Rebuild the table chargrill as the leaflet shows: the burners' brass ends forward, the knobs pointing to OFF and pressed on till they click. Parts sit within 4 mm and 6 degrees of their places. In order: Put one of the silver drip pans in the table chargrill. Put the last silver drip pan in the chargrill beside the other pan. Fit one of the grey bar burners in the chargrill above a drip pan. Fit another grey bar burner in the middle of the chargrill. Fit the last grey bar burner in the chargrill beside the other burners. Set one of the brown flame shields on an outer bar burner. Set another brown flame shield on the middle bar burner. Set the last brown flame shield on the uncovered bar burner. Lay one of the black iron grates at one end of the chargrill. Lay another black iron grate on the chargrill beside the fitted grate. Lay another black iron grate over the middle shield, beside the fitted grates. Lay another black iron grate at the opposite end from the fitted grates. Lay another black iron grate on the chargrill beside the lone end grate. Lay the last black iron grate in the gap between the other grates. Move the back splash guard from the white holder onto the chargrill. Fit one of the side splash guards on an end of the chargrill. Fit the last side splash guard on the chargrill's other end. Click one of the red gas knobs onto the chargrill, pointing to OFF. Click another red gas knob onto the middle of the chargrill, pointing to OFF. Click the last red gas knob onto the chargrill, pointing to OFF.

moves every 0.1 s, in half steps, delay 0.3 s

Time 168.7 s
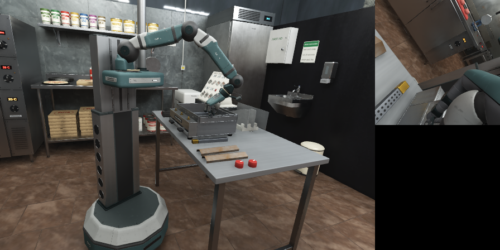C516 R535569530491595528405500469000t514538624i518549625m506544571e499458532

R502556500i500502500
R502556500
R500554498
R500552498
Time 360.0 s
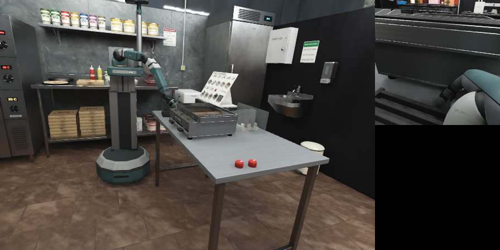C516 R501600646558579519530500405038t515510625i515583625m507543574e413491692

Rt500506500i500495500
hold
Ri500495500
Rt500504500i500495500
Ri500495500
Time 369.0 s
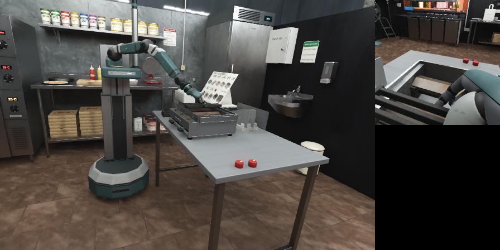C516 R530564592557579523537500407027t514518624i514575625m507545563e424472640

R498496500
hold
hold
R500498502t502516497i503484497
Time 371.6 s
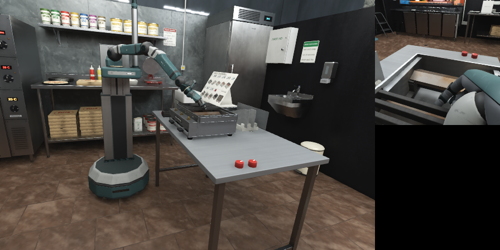C516 R530567592556579526533507406029t514516624i515577625m507544567e425476640

R502498502513508505500t500508499i501490499m500500497
R497498508508504503500t500504499i501493499m500500497
R493498511t501502500i500495500m500501498
R491498513t501501500i500496500m500501500
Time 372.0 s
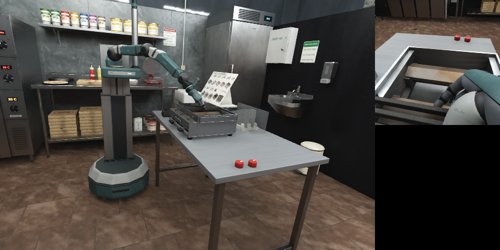C516 R531566591555577532522523405022t515522624i515575625m507544567e425478640

R493498509t501500500i500497500m500500502
R497500506t500499500m500499503
Rt500495501i500501500m500500506
Rm500500506
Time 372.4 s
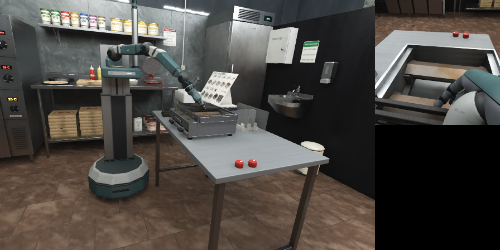C516 R530566594555577533521525406022t515523624i515575626m507545565e425476640

R498496500t500496500m500500506
R500480496
R502462496
R505446513498496500500t500499500
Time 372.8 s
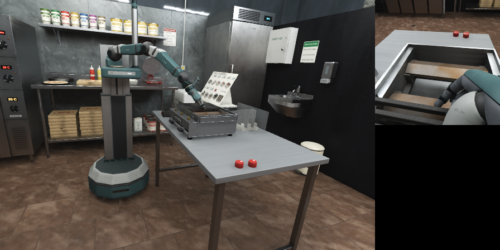C516 R530566594555577533521525406026t515519625i515577626m507544572e425475640

R504444537496492500500t500498500i500502499
R507460569494486499500i500502500
R510484596492480499500t500497500i500503500
R510498608492476499500
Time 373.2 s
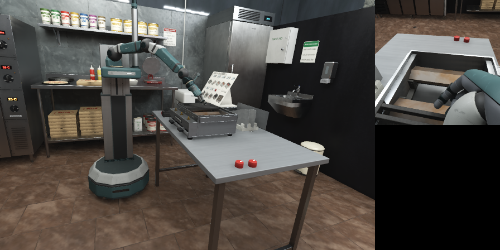C516 R531557596554577533523524406028t515517624i515576626m507544574e425470641

R512500610492476499500t500497500i500502500
R512498610492476497500
R512496610490476497500t500497500i500503500
R512498612490476497500
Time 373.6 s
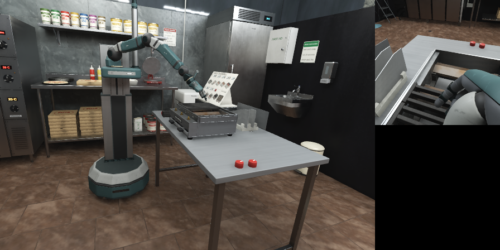C516 R532554616550579536537519409032t515515624i515579625m507544574e425460649

R510498612492476497500t500497500i500503500
R506506611492476497500
R498514608492476497500
R483534597492480497500
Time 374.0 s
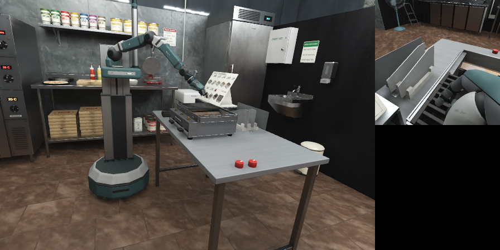C516 R534553639545580539553511416036t515512624i515582625m507544574e427454658

R468552587494482497500
R458566576494484497500
R452570567494486497500
R455568560496488498500
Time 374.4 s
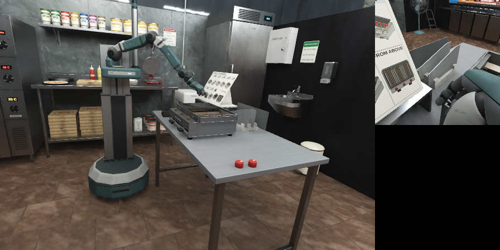C516 R532559660540582541566505425038t515510624i515584625m507544574e428453667

R460560552496490498500
R469546541498492498500
R479532528498494500500
R488516517
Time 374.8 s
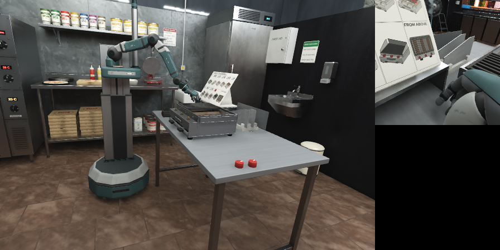C516 R522573673538583542574501432038t515510624i515584625m507544574e431457673

hold
hold
hold
B497500496
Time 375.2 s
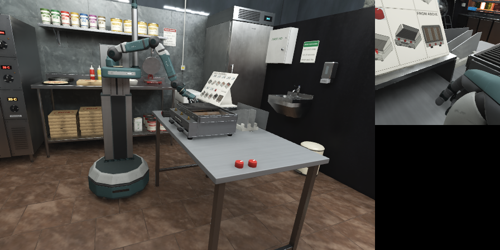C516 R518579678536583543576500435038t515510624i515584625m507544574e432461675

B489500484
B478501468
R498498500 B467501452
R498498498 B459502441
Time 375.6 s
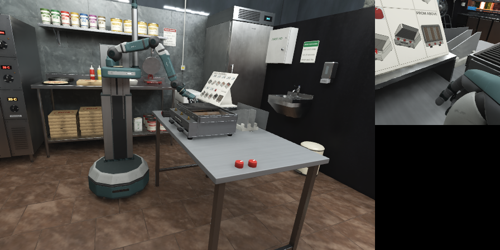C516 R518579678536583542576500435038t515510624i515584625m507544574e432461676

B454503434
B453503432
B455503437
B460502443
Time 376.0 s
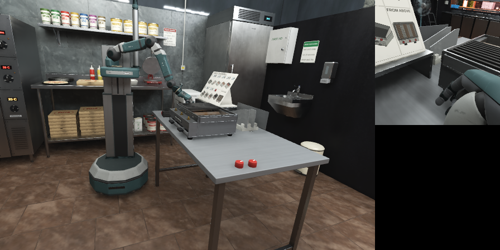C516 R509579666543583536565500424038t515510624i515584625m507544574e425460677

B468501455
B479501469
B490500485
R502502500 B491500493
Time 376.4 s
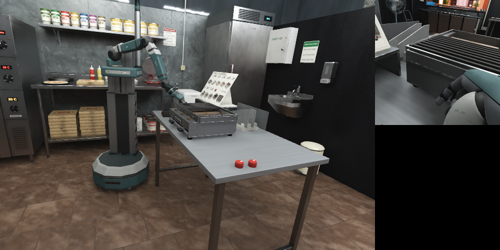C516 R497579655549583528550500413038t515510624i515584625m507544574e415460680

B480501488
R500498504 B464501478
R498496504 B452501472
B445502468
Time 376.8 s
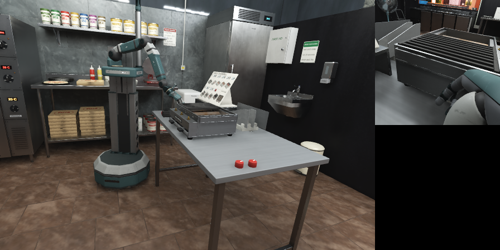C516 R493579653550583526545500411038t515510624i515584625m507544574e413461683

B444502466
B448502469
B458501475
B471501484
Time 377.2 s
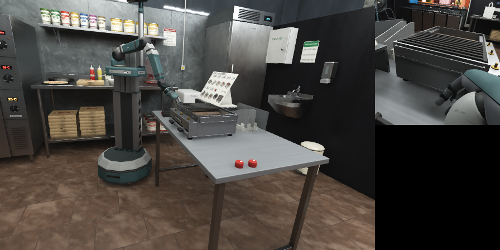C516 R487579660552583521537500407038t515510624i515584625m507544574e410461696

R500502498 B486500493
hold
hold
hold
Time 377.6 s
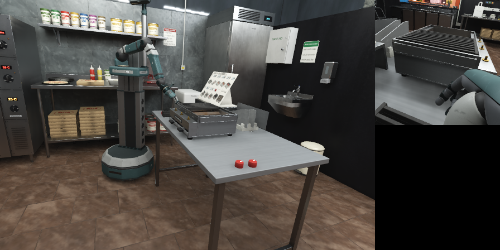C516 R484579667553583517531500405038t515510624i515584625m507544574e409461709

hold
R500504498 B500500500
R498508496
hold
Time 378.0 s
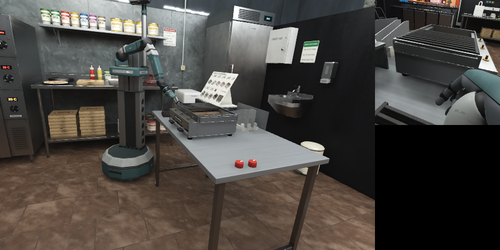C516 R484579668553583517531500405038t515510624i515584625m507544574e409461710

hold
hold
R498518498500500502500
R496538498
R496548500
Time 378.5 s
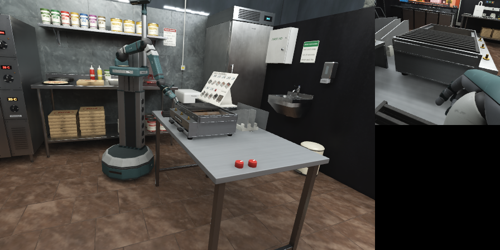C516 R484580667553583517531500405038t515510624i515584625m507544574e409462710

R498548502
R498542500
R498532500
R498516500
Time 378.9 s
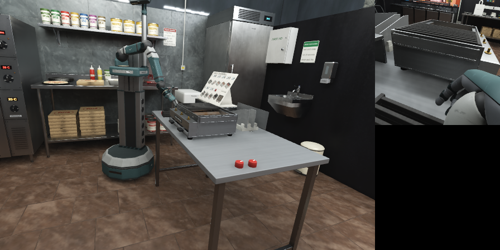C516 R483587667552583518531500405038t515510624i515584625m507544574e410467709

hold
hold
Rt500506500i500495500
hold
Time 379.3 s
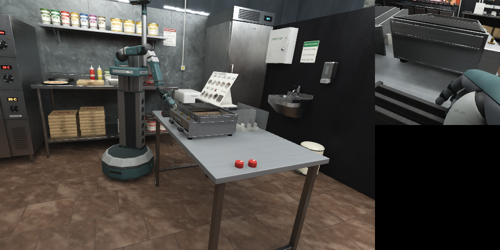C516 R483594667552583517531500405038t515510624i515584625m507544574e411473708

Ri500495500
Rt500504500i500495500
Ri500495500
Rt500499500i500499500
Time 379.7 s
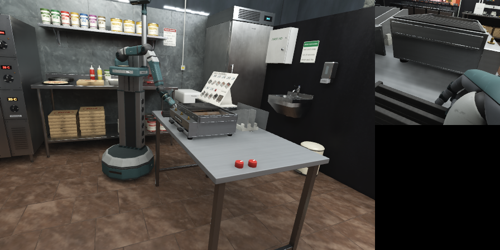C516 R483594667552583517531500405032t515515624i515579625m507544574e411473708

R500500500t501510498i501489498m500500498
Rt502522496i503478495m500500497
Rt503530493i504471492m500500497
Rm500500497
Rt502530492i503470491m500500497
Rm500500497
Rm500500497
hold
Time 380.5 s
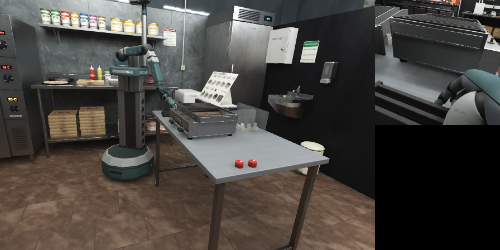C516 R483594667552583517531500405027t515518624i516575625m507544570e411473708

Rm500500497
R498496500
R498476500m500500497
R496454496
R484434482498500504500
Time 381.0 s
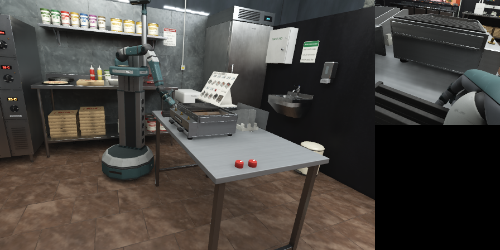C516 R483594667552583517531500405026t514518624i514575625m507544567e411473708

R465430466495500510500t505530492m500501498
R445446448494498517500
R433466432496498522500
R426478425495498524500
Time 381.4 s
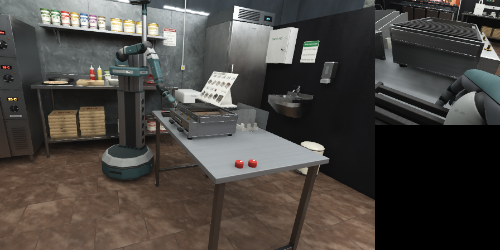C516 R482586666551584517531500405026t513518624i514575625m507544564e409466708

R424480425495498524500
R422480425497498524500
R419478427500496522500
R417474433500496522500
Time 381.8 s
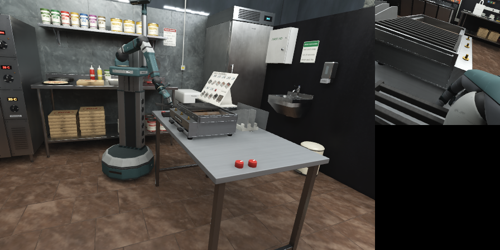C516 R468579652538591514532501405027t514518624i514575625m507545562e402457703

R412472440502496522500
R407470448502496520500
R405470451504494521500
R404470455504494521500
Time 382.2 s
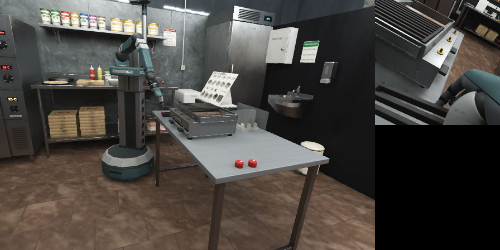C516 R451576637522597514534506406027t515518624i514575625m507545562e393453696

R404470455506494519500t501530491
R402472457506494519500
R400474461506492519500
R397482471508492517500
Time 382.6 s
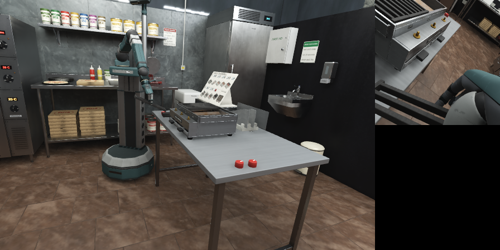C516 R431571627506598517536514408027t515518624i514575625m507545562e383449692

R394490480510492517500
R392498490510492515500
R392500494511492513500
R390502498513492513500
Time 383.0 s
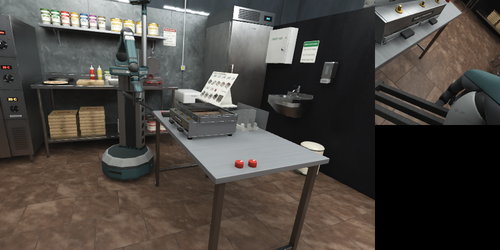C516 R409567619492597522538523411027t514518624i514576625m507545562e373446688

R391504500513492511500
R391504506513492511500
R392500512513490509500
R392498516515490510500
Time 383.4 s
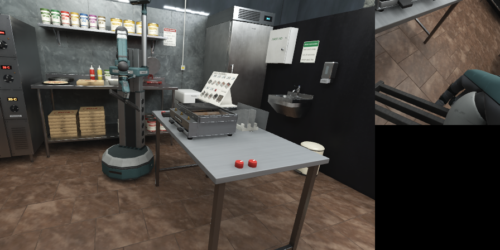C516 R386568618480594529540535415027t514519624i514576625m507545562e364445685

R393498521515490508500
R395498523515490506500
R396496527516490504500
R396496531518490504500
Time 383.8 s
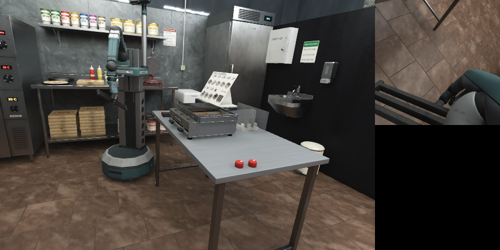C516 R363569620471589536543546422026t514519624i514576625m507545562e353445683

R398496535518490502500
R401494541516488500500
R404492546516488498500
R406492548519490496500
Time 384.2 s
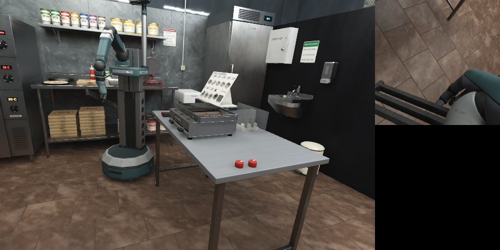C516 R340569626465583544546556432026t514519624i514576625m507545562e342445682

R410492551519490494500
R412490555517488492500t501528492i505468491
R415488561515488492500
R418488566515488490500
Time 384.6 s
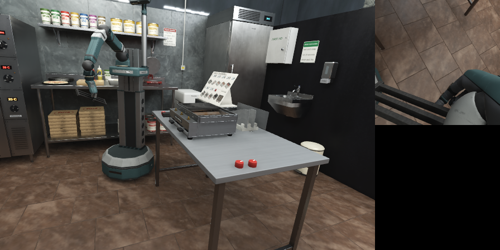C516 R318568636462577551552564443026t514519624i514577625m507545562e330445683

R422488566515490488500
R426488568516490486500
R430486573514488481500
R433484577514488479500
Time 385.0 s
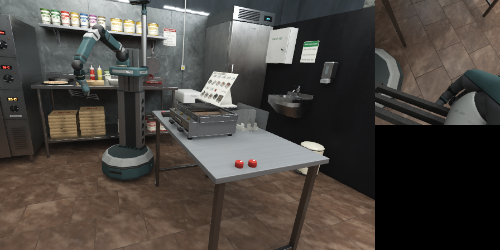C516 R298567649462573557561566456026t512520624i514577625m507545562e318445686

R437482580512490479500t505527493
R441482582511490477500
R444482586509490475500
R450482589507492473500
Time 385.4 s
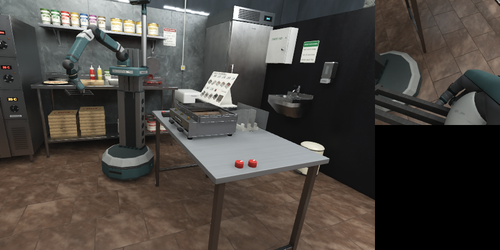C516 R282564666467572561573561469026t511520624i513577625m507545562e306445692

R456480592503492470500
R460478594501492468500
R466478595499492468500
R471476595496494465500
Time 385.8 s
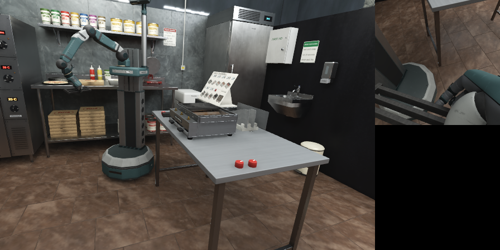C516 R269561685476574563585547477026t512519624i513577625m507545562e294445701

R476476592494496467500
R483478583491498469500
R488480571491498473500
R492484551492500479500t505529492
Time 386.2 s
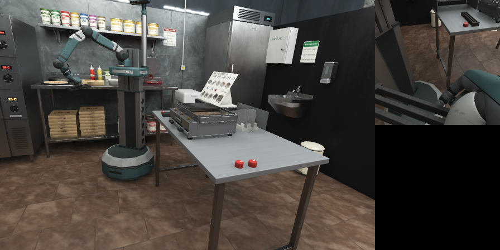C516 R260558707491579561595524482026t512519624i514576625m507545562e283445712

R494488534496500485500
R498492514
R502494502500500498500
hold
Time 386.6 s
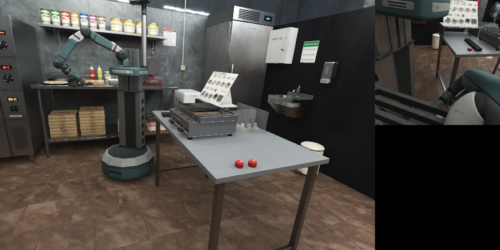C516 R257555723507583555598503483027t512519624i514576625m507545562e276445723

hold
hold
hold
B503500501
